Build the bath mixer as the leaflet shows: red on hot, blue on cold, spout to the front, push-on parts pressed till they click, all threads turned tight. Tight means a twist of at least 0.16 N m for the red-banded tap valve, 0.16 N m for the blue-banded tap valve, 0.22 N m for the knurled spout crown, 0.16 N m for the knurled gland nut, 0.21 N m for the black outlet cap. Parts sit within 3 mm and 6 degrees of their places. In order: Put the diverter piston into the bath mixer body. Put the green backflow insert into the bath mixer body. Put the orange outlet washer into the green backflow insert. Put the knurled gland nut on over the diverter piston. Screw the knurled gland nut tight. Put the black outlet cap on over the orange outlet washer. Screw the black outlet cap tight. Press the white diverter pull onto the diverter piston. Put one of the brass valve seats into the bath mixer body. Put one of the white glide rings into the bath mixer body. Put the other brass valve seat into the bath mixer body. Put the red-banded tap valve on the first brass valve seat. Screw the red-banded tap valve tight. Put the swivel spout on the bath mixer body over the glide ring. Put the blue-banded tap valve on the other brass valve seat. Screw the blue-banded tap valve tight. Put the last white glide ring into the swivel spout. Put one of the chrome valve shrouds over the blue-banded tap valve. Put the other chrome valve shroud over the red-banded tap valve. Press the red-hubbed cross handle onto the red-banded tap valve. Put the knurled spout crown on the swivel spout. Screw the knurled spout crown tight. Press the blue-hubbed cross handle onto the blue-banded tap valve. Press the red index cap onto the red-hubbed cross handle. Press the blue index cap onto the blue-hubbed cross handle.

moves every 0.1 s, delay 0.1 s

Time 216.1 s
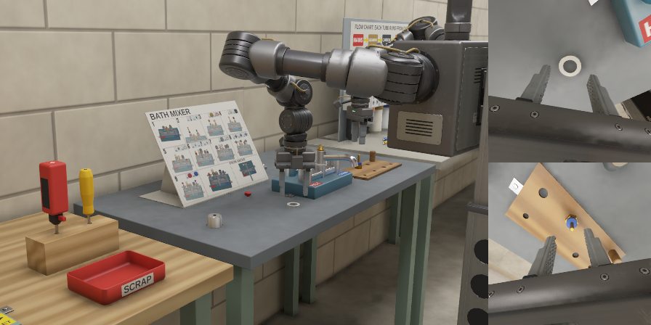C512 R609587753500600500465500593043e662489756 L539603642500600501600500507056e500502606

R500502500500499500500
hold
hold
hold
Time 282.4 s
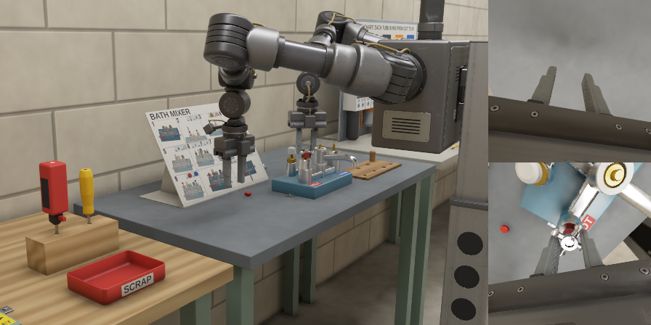C512 R550579672499600501599501512031e573484723 L496588617499600501572500569039e493493562

R500511500
R500507500
R500504500
R500501500
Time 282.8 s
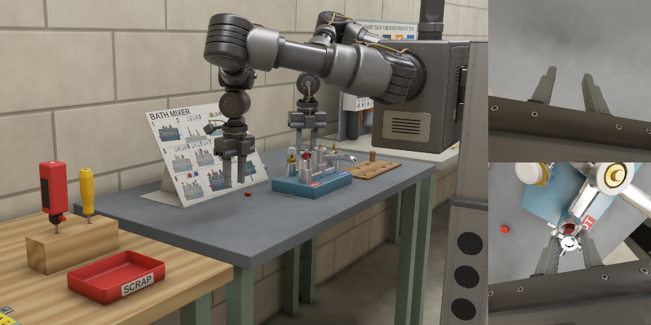C512 R550579672499600501599501512031e573484723 L496589617499600501572500569039e493493562

R500498500
R500497500
hold
hold
R500499500
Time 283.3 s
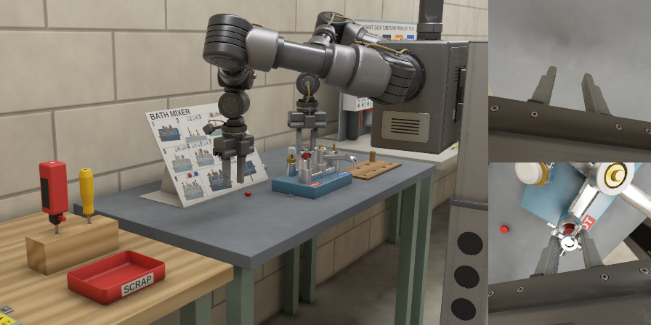C512 R550579672500600500599500512031e573484723 L495588618499600501572500569039e493493562

hold
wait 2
R500499500500500500522
hold
hold
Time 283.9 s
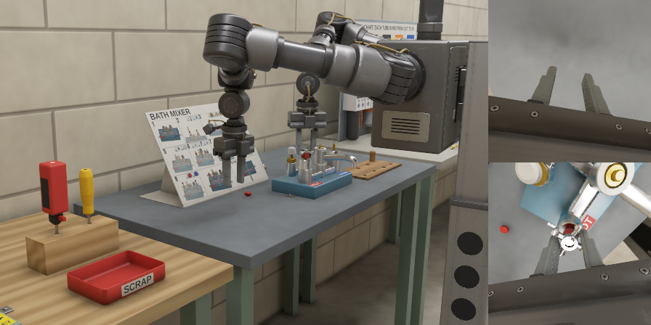C512 R550579672500600500599500512048e573484723 L495589617500600501572500569039e493493562

R501499500
hold
hold
R500494500
R500483501500498500500
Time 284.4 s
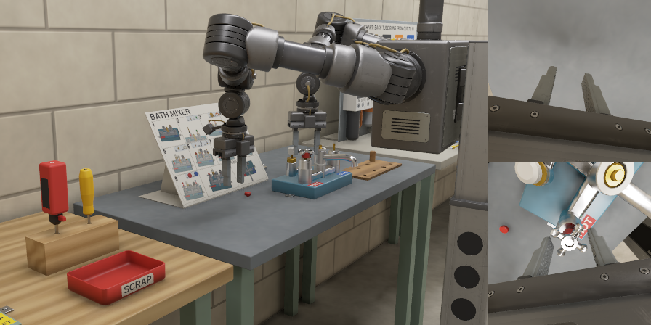C512 R550579672500600500599500512053e573484723 L495589617500600501572500569039e493493562

R502477507500495500500
R505481520500489499500
R506489532500483500500
R507496538500481500500
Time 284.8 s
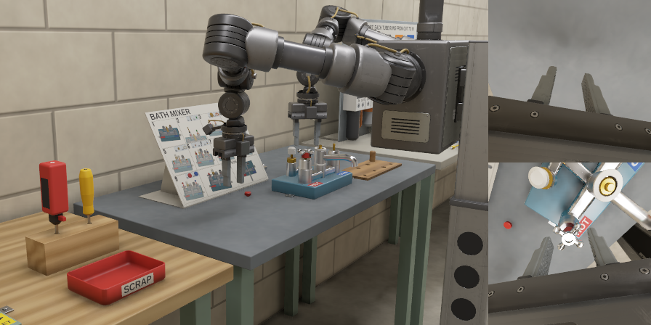C512 R551571676500600500598500520053e577479727 L495589617500600501572500569039e493493562

R507501539500481500500
R507503538500481500500
R508504537500481499500e521500527
R508505538500481499500e521500524
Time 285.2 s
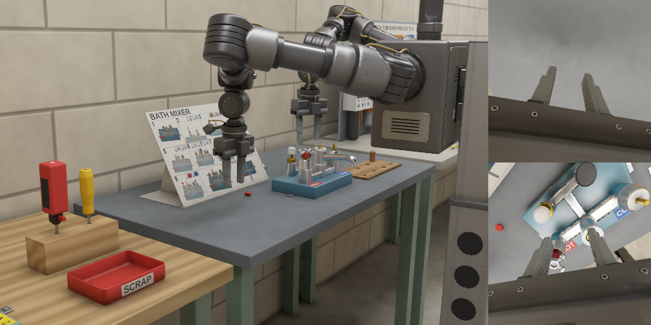C512 R555572695500600500586500551053e589478742 L495589618500600501572500569039e493493562

R507506538500481500500
R507507537500481500500
R507508537501481500500
R507509537501481500500
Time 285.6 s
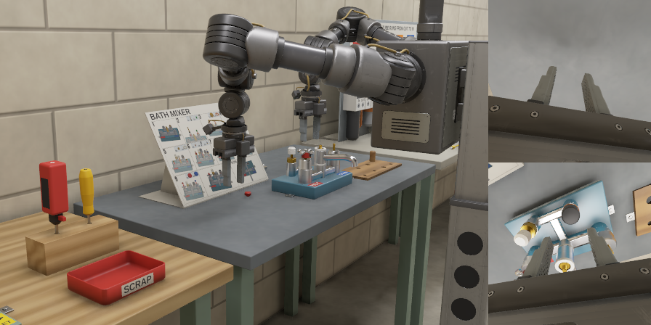C512 R558575711500600500568500573053e598480753 L495589618500600501572500569039e493493562

R507510536500481500500
R506510535500481500500
R506511536500481500500
R507512536500481500500e518506514
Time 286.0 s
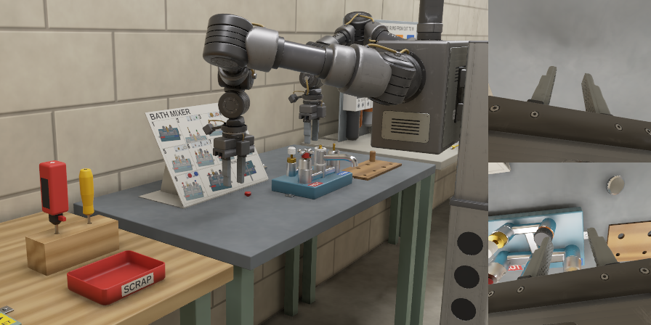C512 R561579725500600500548500588053e604483759 L495589618500600501572500569039e493493562

R507514535500481500500e517506513
R506515534501481500500
R506518532501481500500
R506522530500481501500
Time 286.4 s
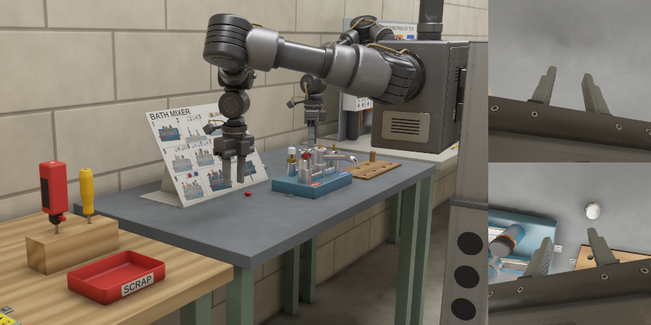C512 R564587742500600500518500598053e613488766 L495589618499600501572500569039e493493562

R505524525500482501500e510521511
R503524515500487500500e504524508
R501520506500492500500
R500510502501496500500
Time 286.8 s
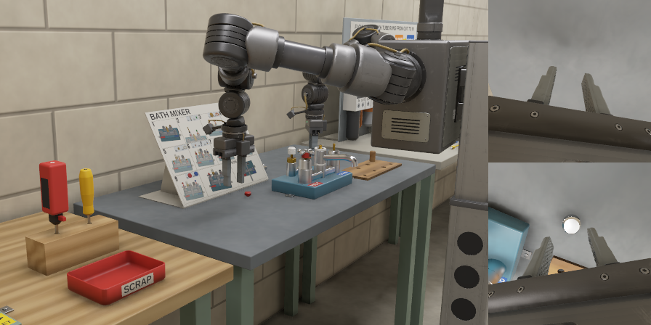C512 R566598751500600500495500600053e615497769 L496589618499600501572500569039e493493562

hold
hold
hold
R501510500
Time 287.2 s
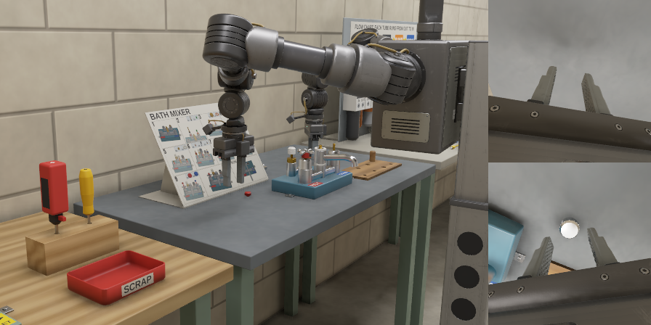C512 R566599751500600501493499600053e615497769 L495589617500600501572500569039e493493562

R502521499
R501524499
R500520500
R500513500
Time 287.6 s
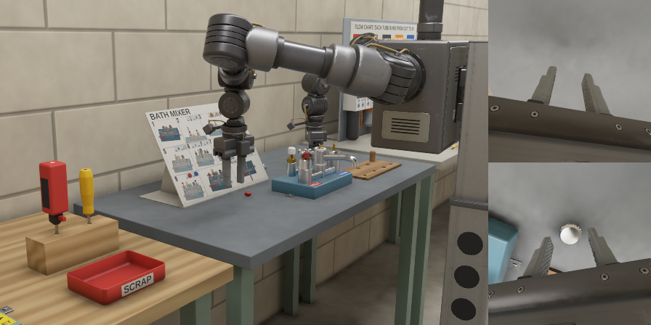C512 R567606751500600500493500600053e614502769 L495589618500600501572500569039e493493562

R501506500
hold
hold
R500499500500500500474
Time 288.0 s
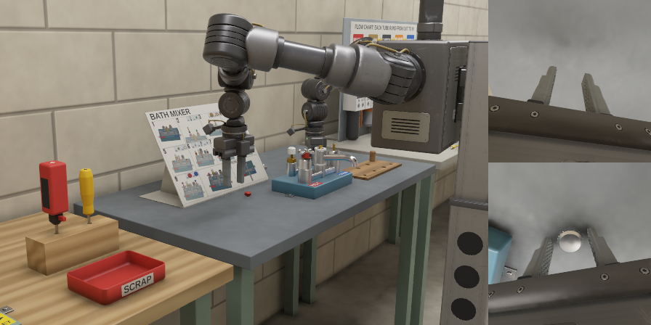C512 R567610751500600500493500600053e613505769 L495589618500600501572500569039e493493562

hold
hold
R500499500
hold
hold
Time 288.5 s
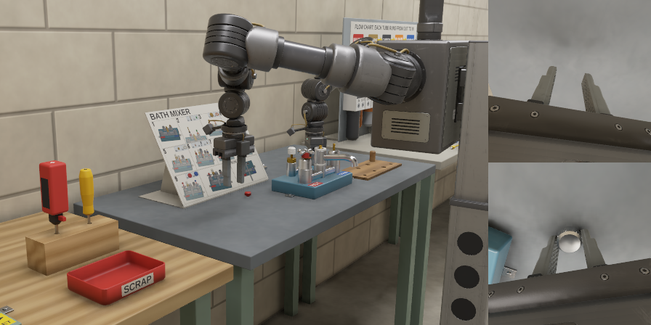C512 R567611751500600500493500600034e613505769 L495589618500600501572500569039e493493562

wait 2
R500489498500497500490
R500478496500493500500
R500471489500488500500
R500469482500484500500
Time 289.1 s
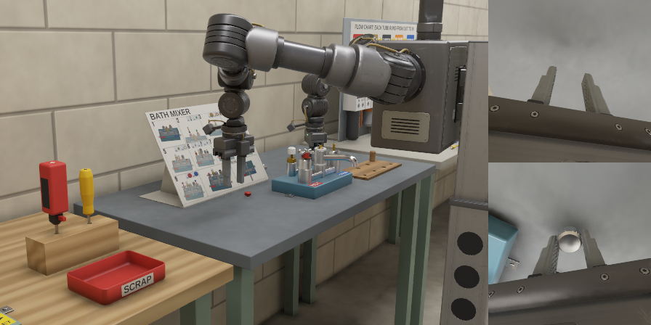C512 R567605749500600501486499599034e614502769 L495589618500600501572500569039e493493562

R499469477500483500500
R499471473499483500500
R500474471500482499500e490477489
R500475470500482499500e488478487
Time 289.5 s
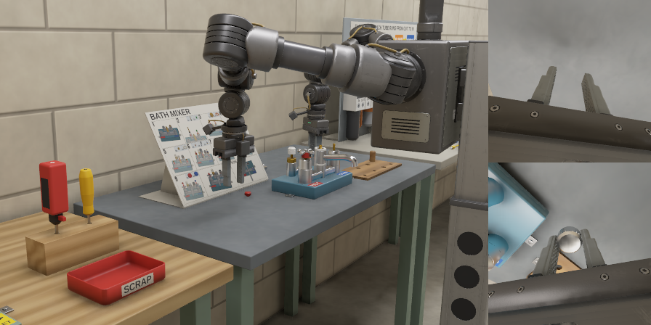C512 R566592739499600500461500592034e613493767 L495589618500600501572500569039e493493562

R499476469500483500500e489480487
R499478468500483500500
R500479468499483500500
R500480467499483499500
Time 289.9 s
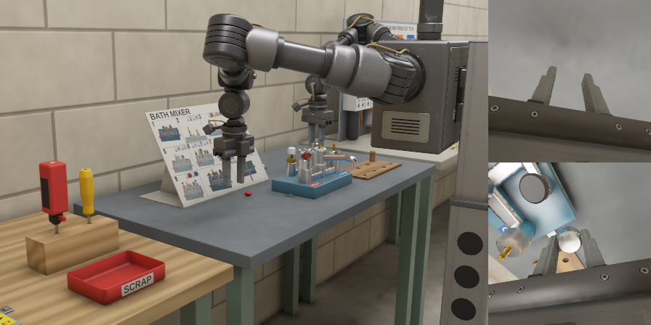C512 R566583725500600501438499579034e607484761 L495589617500600501572500569039e493493562

R499481467500483500500
R500481467500483500500
R500482466500482500500
R499483465500482499500e484483477
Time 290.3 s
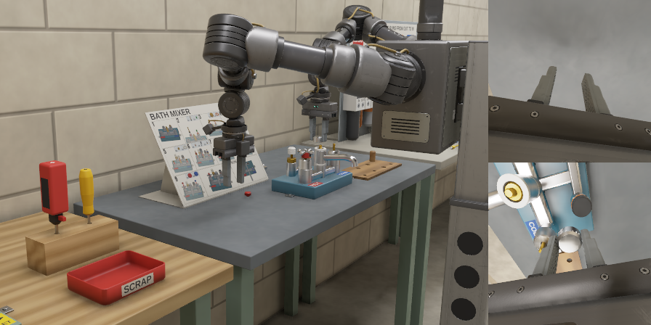C512 R565575711499600501420499560034e601478754 L495589618500600501572500569039e493493562

R499484465500483499500e484484475
R500486465499484500500e486487477
R500492468499484500500
R500497473500486500500
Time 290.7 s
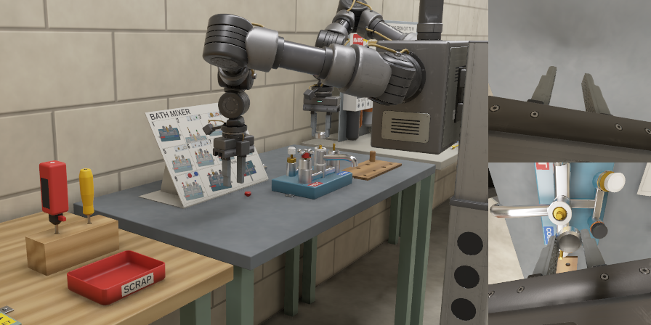C512 R565569696500600500407500537034e594471744 L495589617500600501572500569039e493493562

R500505484500492500500
R500509494
R500507500
hold
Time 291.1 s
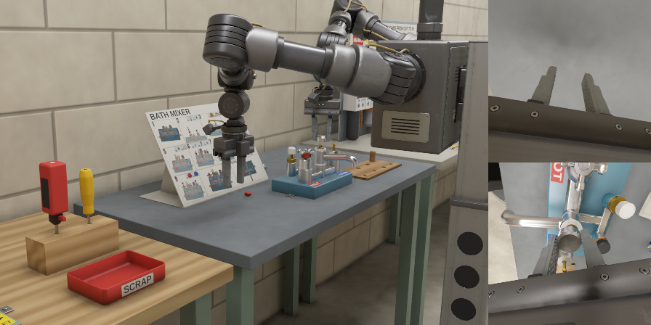C512 R565572690500600500404500528034e588472738 L495589617500600501572500569039e493493562

hold
hold
R500499500
R499500500
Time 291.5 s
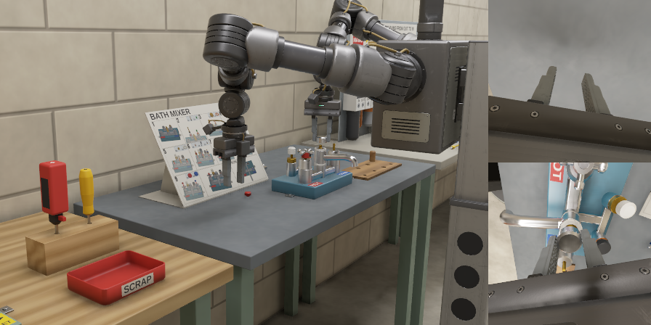C512 R565572690500600500404500528034e588472738 L495589617499600501572500569039e493493562

R498502501
R498503500
R499504500
R500504500
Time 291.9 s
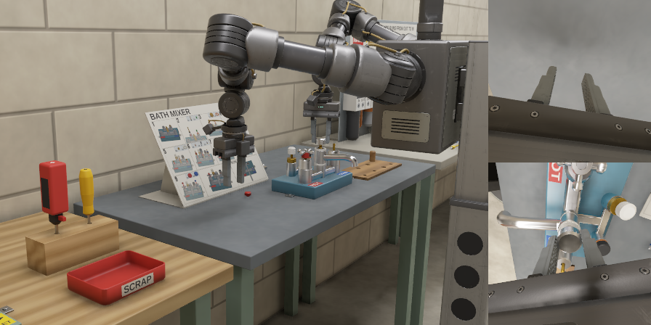C512 R564574690500600500404500528034e587474738 L495589618500600501572500569039e493493562

R500504500
R501503500
R500497500
hold
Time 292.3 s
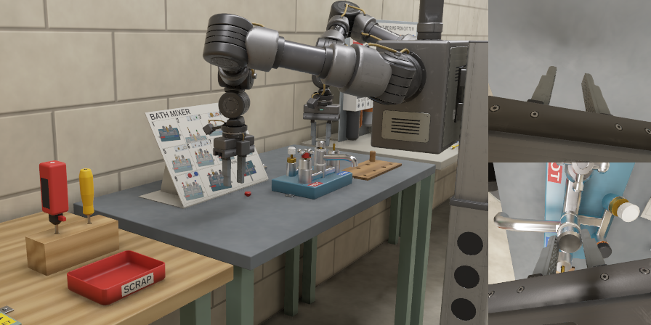C512 R564575690500600500404500528034e587475738 L495589618500600501572500569039e493493562

hold
hold
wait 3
R500500500
R500502500
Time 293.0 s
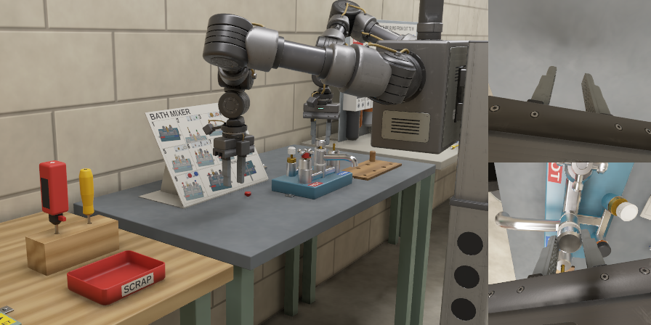C512 R564574690500600500404500528034e587475738 L495589618500600501572500569039e493493562

hold
R500501500
R500501500
R500502500
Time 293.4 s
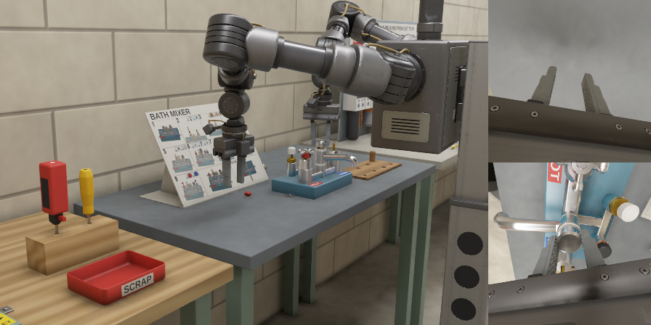C512 R564575690500600500404500528034e587475738 L495589618500600501572500569039e493493562

R500502500
hold
R500502500
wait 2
R499501499
R499501500
R499502501
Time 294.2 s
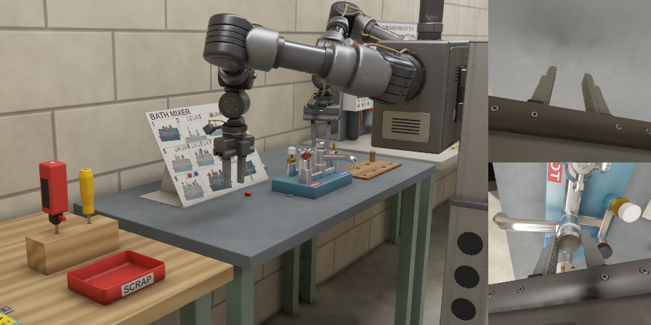C512 R564576690500600501404500528034e587476738 L496589618499600501572500569039e493493562

R500502501
R500501500
hold
R501502500
